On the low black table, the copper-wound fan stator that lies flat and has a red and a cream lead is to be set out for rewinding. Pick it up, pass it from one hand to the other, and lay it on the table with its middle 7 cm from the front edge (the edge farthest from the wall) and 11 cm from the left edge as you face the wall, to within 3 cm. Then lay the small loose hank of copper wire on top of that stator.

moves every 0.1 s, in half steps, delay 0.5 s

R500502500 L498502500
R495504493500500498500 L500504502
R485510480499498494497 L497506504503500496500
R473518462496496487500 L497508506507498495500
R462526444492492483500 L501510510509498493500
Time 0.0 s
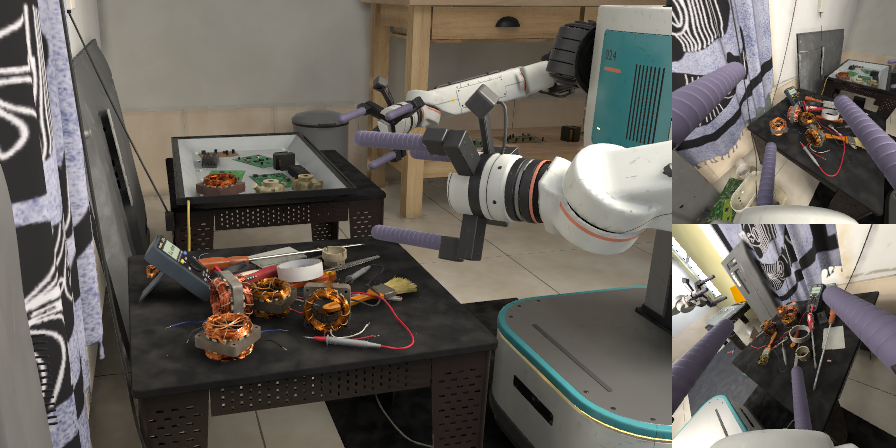C518 R516568598445508417421465550116e642544683 L513548445422507562560478577116e655519385

R455532433491490480500 L504514513511498492500
R453532431491488478500 L506514517514498490500
R457532431493488479496 L506514517516496490497
R463530438497490481500 L506512517514496490500
R466526443499490482500 L508512515513498492500
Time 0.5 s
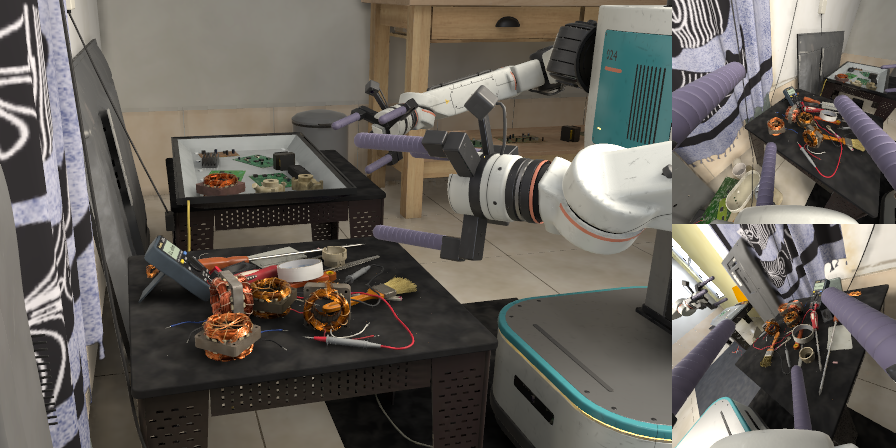C518 R511571590449509415416474548113e629542685 L514549446422507562558472577116e655519385

R464524440501492480500 L506512515513498492496
R463526436505494479500 L506514517516498490500
R463526434509494477496e400456465 L506512517516498490500
R463524432514496474500e409458460 L505514519516496488500
R464522430518500472500e414452453 L507516521518496488500
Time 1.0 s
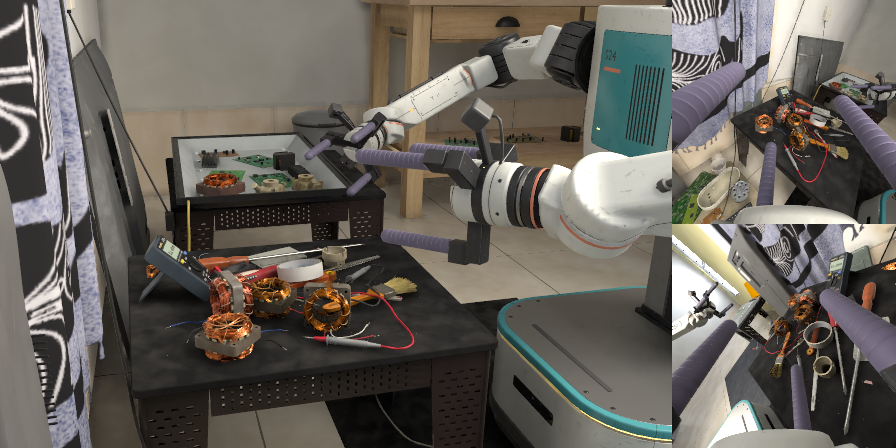C518 R500578572461513409408493539109e598536684 L515552451421506560553457573113e656521385

R467518433520504473500e415438443 L507516523520498489500
R470518439522506473497e422430436 L507518521520498487497
R474514446522506475500e431426431 L507516521518498486500
R477512450522506477500e440424427 L507516521516498488500
R478512454522508477500e445422417 L507516521516500488497
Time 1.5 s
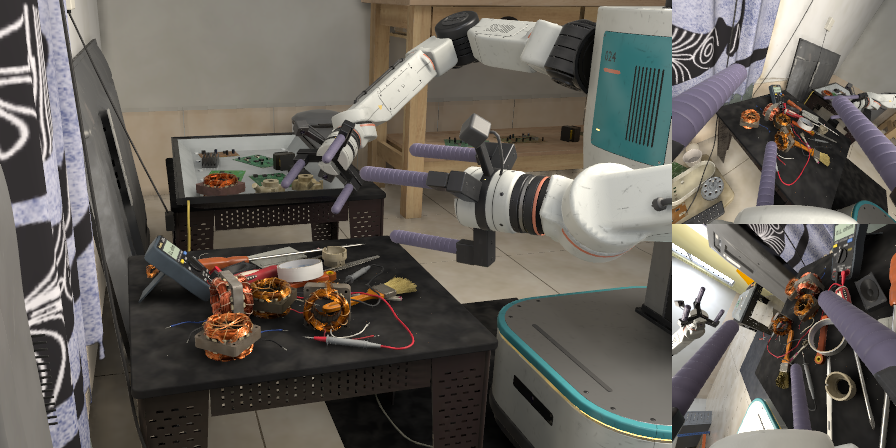C518 R489584553470530409407512535105e570523673 L517555456419505559545441567112e655523385

R482516455521510479500e450424410 L507514519516500486500
R482518455521510481500e455432405 L507514521514500486497
R482522455521510481500e460440399 L507514521512500488500
R484526455519510483500e467446394 L506516517512500490500
R486530456518510484500e469456390 L504512515509500491497
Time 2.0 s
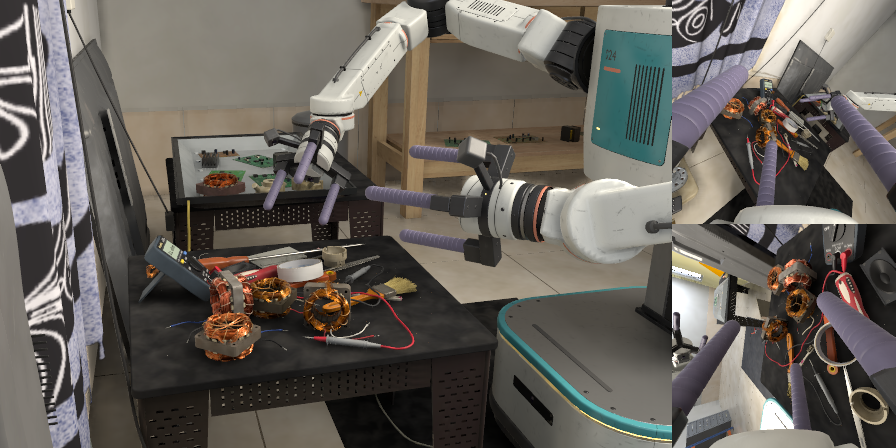C518 R482588538476554420414526544102e552503653 L519559462419504559536425556107e653523385

R487540452518510484500e472468387 L504510515509500491500
R489546452518510488500e476480387 L506510513509500491500
R491540464513508494500e484492415 L504510511505500493500
R495526479507506497500e491498450 L503506507503500496500
R497514492e495500477 L501502504502500498500
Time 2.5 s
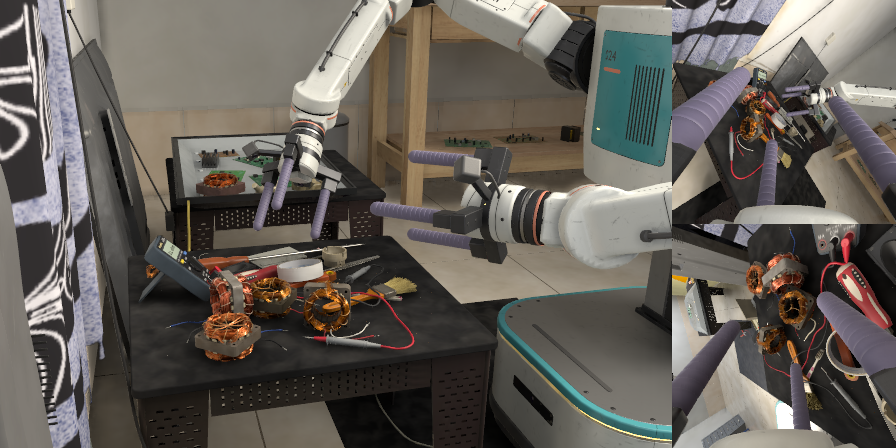C518 R478593526480571432423531555102e543490631 L520562467419506559527416546101e652523385

Re499500494 L500502502
R500502500500500500500
hold
R500502500
R499510496
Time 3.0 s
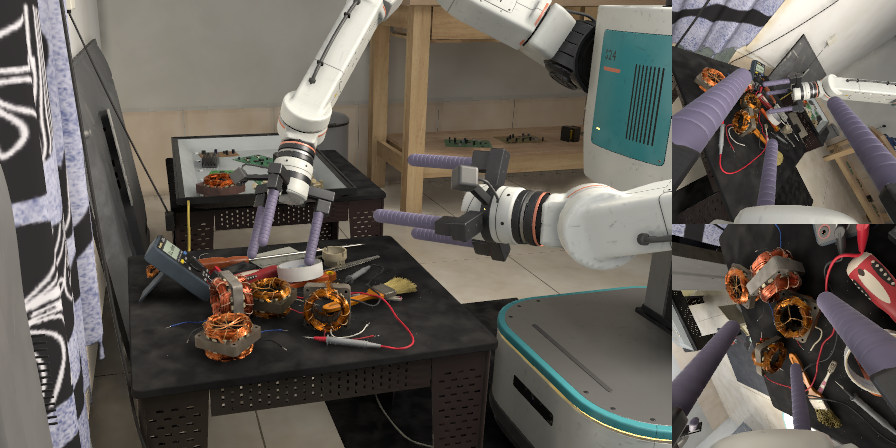C518 R476603516482580442430530564102e537486606 L521564470420508559522412541101e650523385

R496520487
R493532477 L500502500
R492542471
R490546468
R490544470
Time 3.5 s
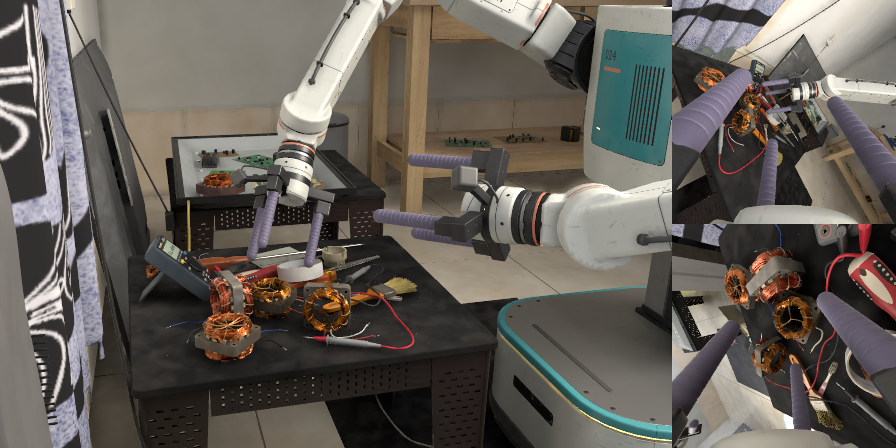C518 R475603516482580443430530564102e536487605 L521564470420508559522412541101e650523385

R493534479
R496522485
R497510492
R499506496500500500460
R500506498502500500460
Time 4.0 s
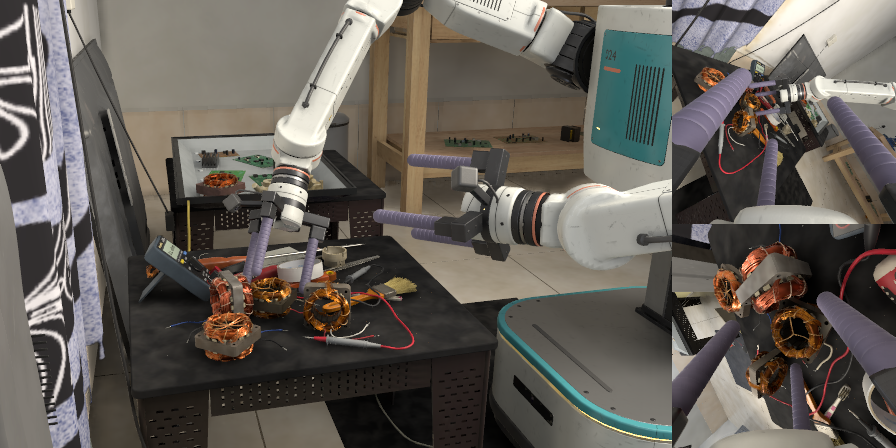C518 R473614508482580443430530564102e532496597 L521564470420508559522412541101e650523385

R500506498500500500460
R500502498500500500460
R500502500500500500490
R500502500500500500490
R498502500500500500490
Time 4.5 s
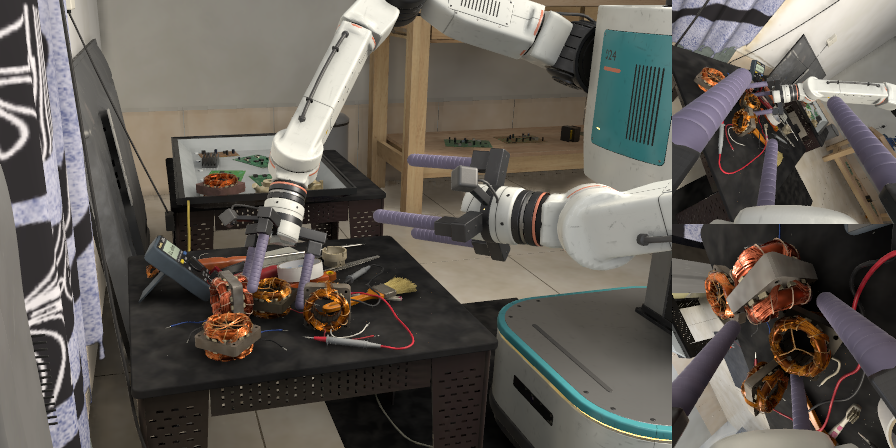C518 R472617506482580443430530564085e531498594 L521564470420508559522412541101e650523385

hold
hold
R500502500
hold
hold
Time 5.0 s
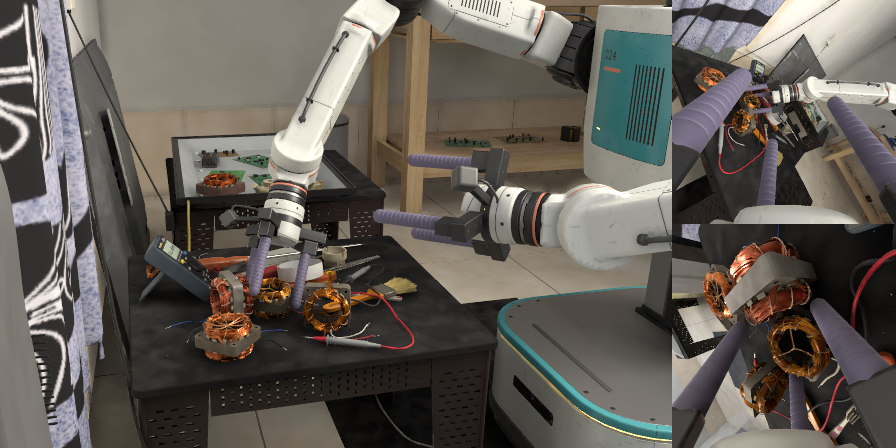C518 R472618506482580443430530564085e531498594 L521564470420508559522412541101e650523385

hold
R502500500
R510496501 L501504504503500496500
R521486505 L504508511505500493500
R529464506e514464518 L506512517508500489500
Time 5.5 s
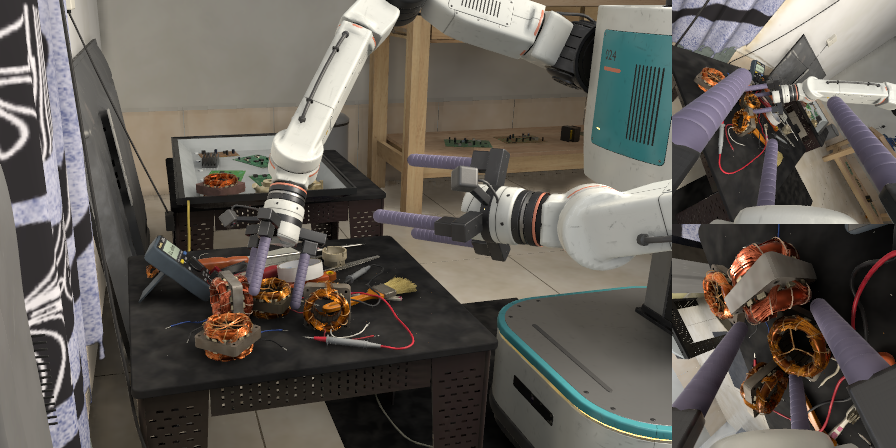C518 R472618506482580443430530564085e531498594 L521564470420508559522412541101e650523385

R534440503 L507516521510500485500
R537424497500502500500 L510520526515500480500
R538416491500506500500 L512524530518500476500
R544424486500514500500 L511526534516500476500
R552438479500524500500 L507526537516500474500
R554456479500530500500 L498530544516498474500
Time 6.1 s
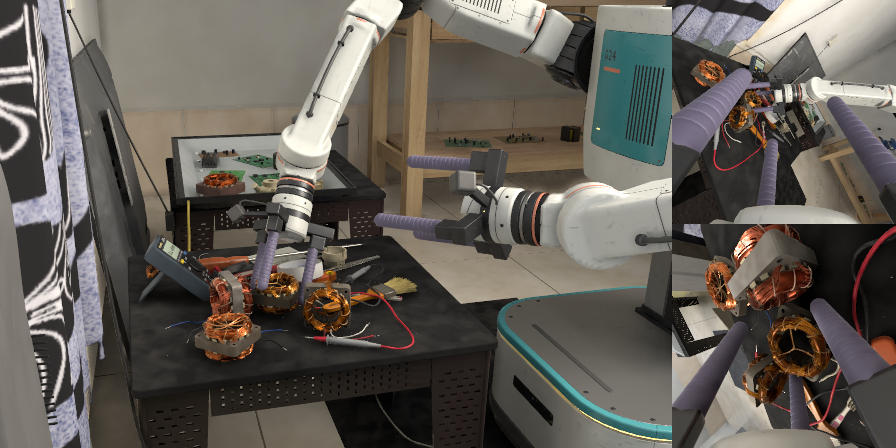C518 R478612506482580443430530565085e534491597 L522566472420510560516408537101e648523385

R551470481500532500500 L487534551514500476500
R547478483500530500500 L475530549509500483500
R540480486500526500500e545464456 L466522541503500490500
R530486490500518500500e530478474 L471516532
R523492493500514498500 L481510519498500498500
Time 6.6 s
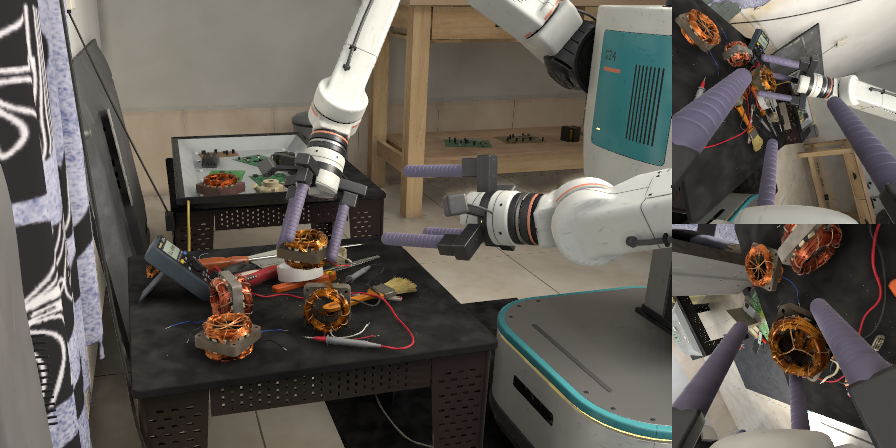C518 R488594503475580445437530572085e544472592 L524572480423518562496403523101e643521385

R513494496 L491506509
hold
hold
hold
hold
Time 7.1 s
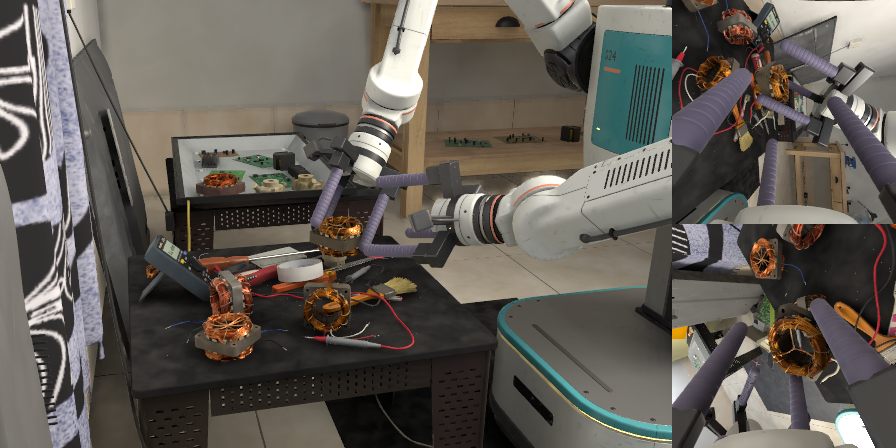C518 R501587499461580454459530586085e558459578 L517579493426524563482403516101e620515390

hold
R500502502
hold
hold
hold
L493504507
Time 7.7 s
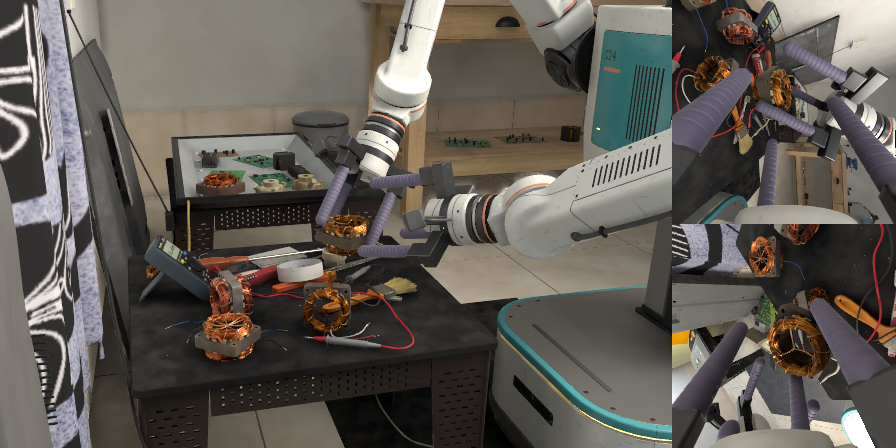C518 R501587498461580455460530587085e559459578 L516579493426524563482403516101e619514390

L484506516
L472512524
L463514533
L458516536
L461514535
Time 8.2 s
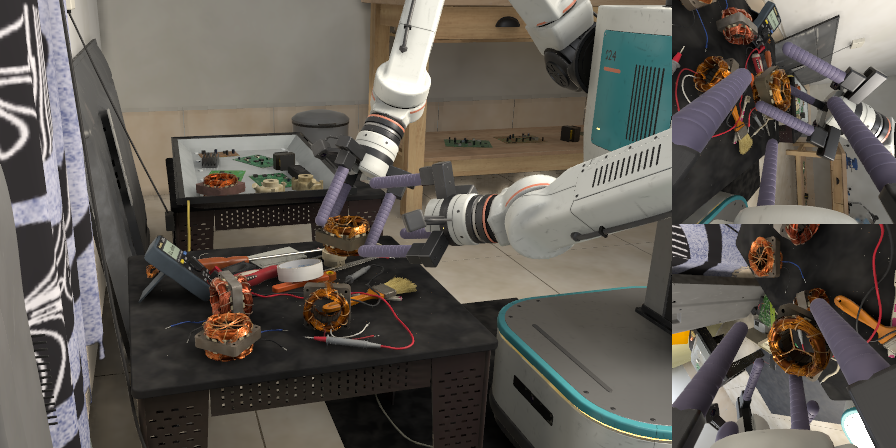C518 R501587498461580455460530587085e559459578 L516579493426524563482403516101e619514390

L470510526
L481508517
L491506509
L495504505500500500460
L498502502500500500460
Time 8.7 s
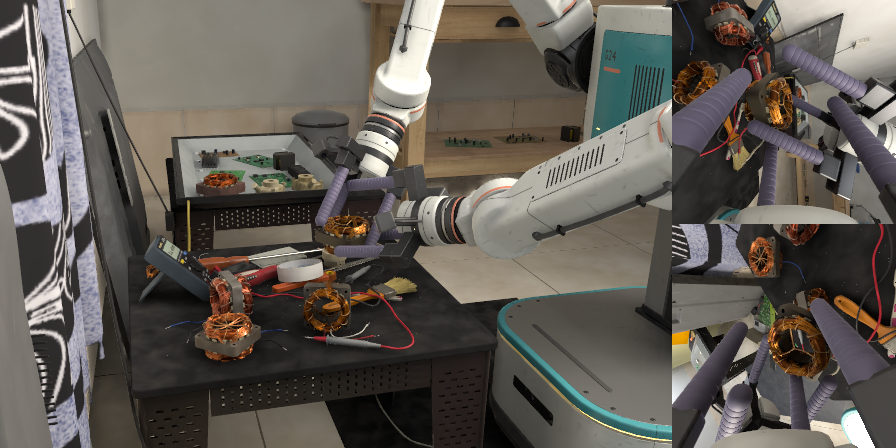C518 R501587498461580455460530587085e559459578 L507582501427524563482403516101e606513396

L498502502500500500460
L498500502500500502460
L498500500500500502460
L498500500500500500460
L498500500500500500460
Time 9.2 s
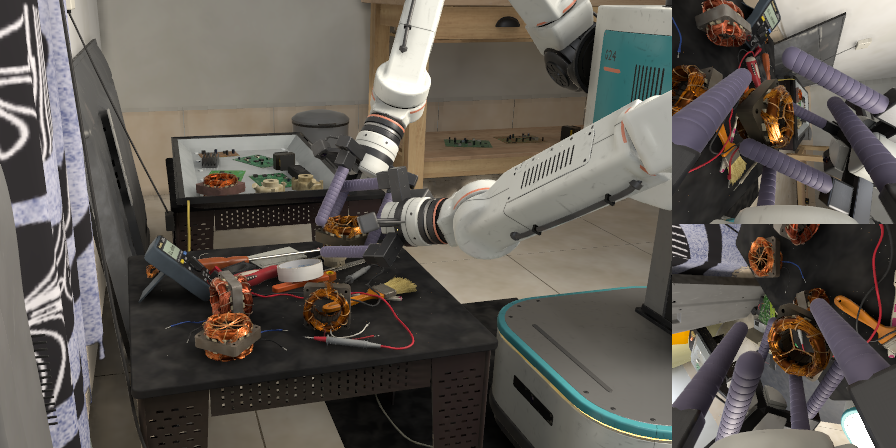C518 R501587498461580455460530587085e559459578 L503584505427524563481403516088e599514400

hold
hold
hold
hold
hold
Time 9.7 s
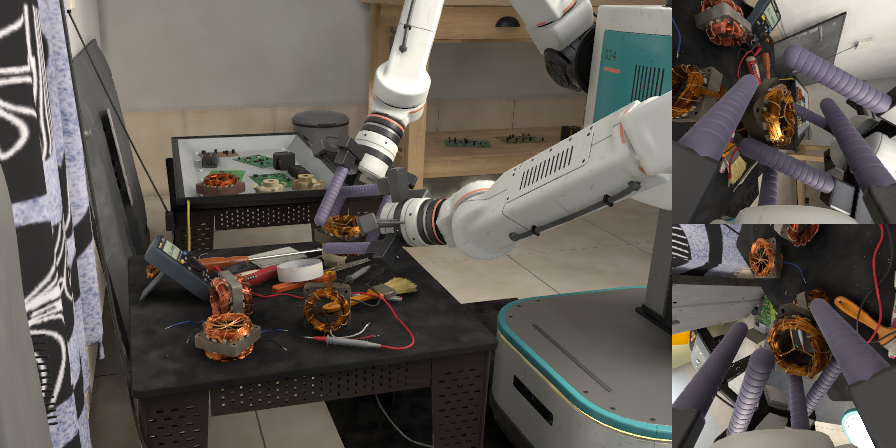C518 R501587498461580455461530587085e559459578 L502584505427524563482403516085e599514400

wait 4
R504502501500500500511
hold
hold
hold
R503496505
R508484511
R515468522
R521448535500502500500
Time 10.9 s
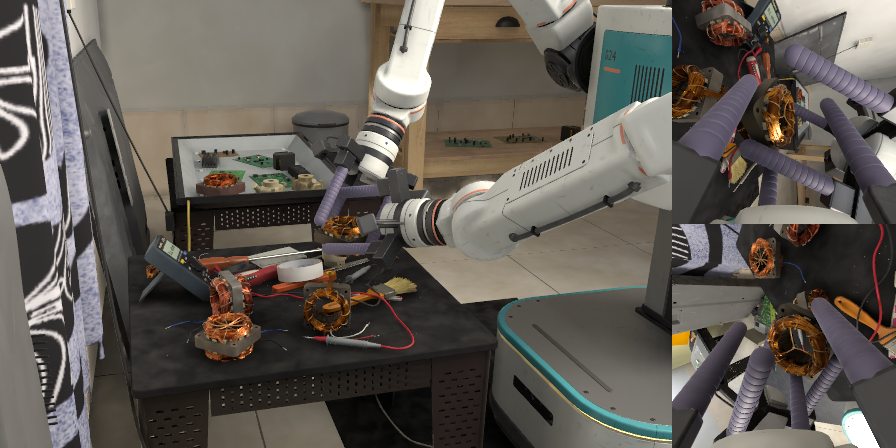C518 R501587498460580455461530587096e559459578 L502584505427524563482403516085e599514400

R511442550498508502497 L506500501
R479458562495520503500 L512502502
R455482558493528505500 L522506503
R452502541491532509500e469518544 L534508505500502500500
R453512530488534510500 L548512507500504500500
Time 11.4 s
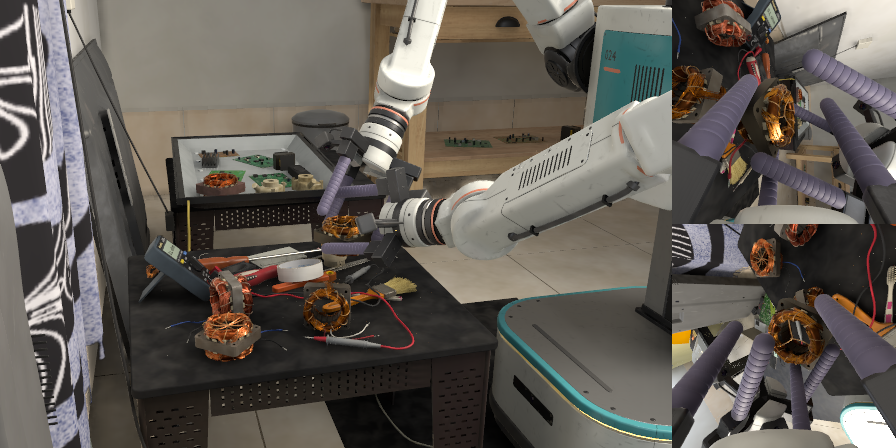C518 R503583501461580455461530587096e562456580 L502584505427524563482403516085e598514400

R454518524488536510500 L561516509500506500500
R457516520488534512497e450540523 L568518508500506500500
R459516520488534512500e447548529 L572520508500506500500
R456516524486534510500e450550527 L573522511502508500500
R452516525486534510500e452552523 L572526508502508500500
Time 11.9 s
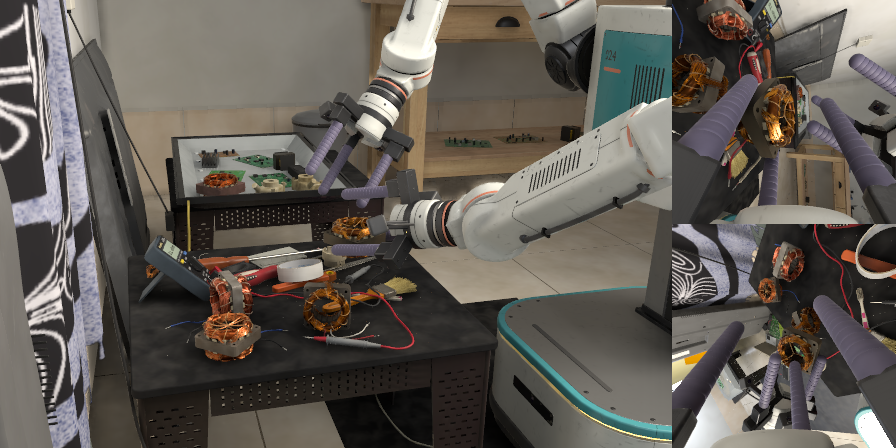C518 R497574515448575459477534591093e566451592 L507585506427524564482403516085e600514399

R447518531486534510497e455554518 L566534508500506500500
R436522537487534508500e460548508 L555548508500504500500
R425526544489532504500e464548511 L538558505500504500500
R418528551492528501500 L518566503
R413530556496520497496 L506562501
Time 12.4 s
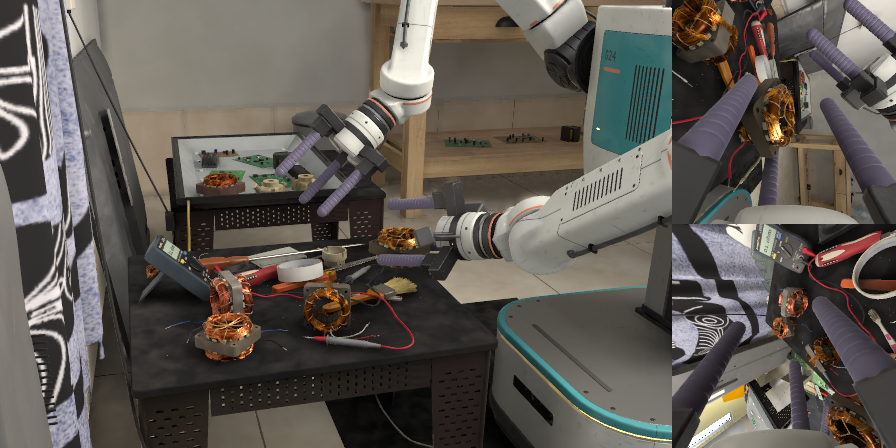C518 R483578522428564473506545589090e550466601 L528591508431524568483403517085e609519394

R411526556501510494500 L500552500
R411528556503504490500 L500540500
R411532554508498487500e487526504 L500528500
R418538547510492487500e485526492 L500516498
R426540536512488488500 L500508500
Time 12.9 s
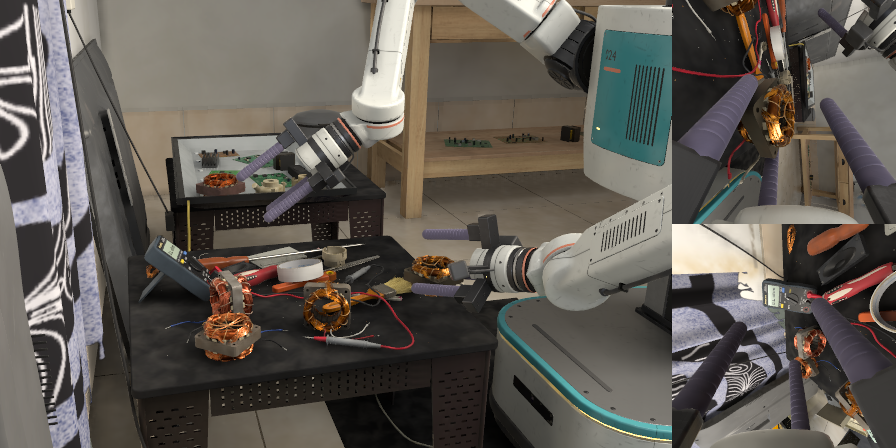C518 R465584532420559488528553580087e541477604 L538604510433525570483403518085e608527394

R431544530512486488497 L500504500500500500517
R440544522510484489500
R452544513509484491500
R458542508507486493500 L502504500
R469536504505490495500
